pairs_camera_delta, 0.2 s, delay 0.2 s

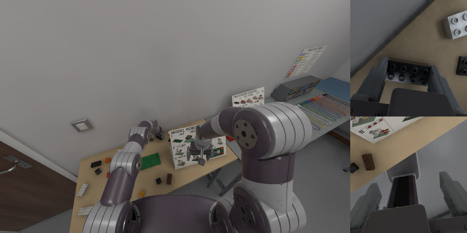R 123 223 633, 0 72 69, 100 -1 1, 94. L -138 176 1035, 12 54 83, 88 33 -34, 63. Base. Camera 867, 0 -72 -69

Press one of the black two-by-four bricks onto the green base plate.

R: position x=+0 y=+0 z=+0 rotation rx=+0.1 ry=+0.0 rz=+0.0 | L: position x=-20 y=-2 z=-52 rotation rx=-5.2 ry=-5.8 rz=-2.1 grip=-10 | base forward=+0 left=+0 turn_left=+0.0
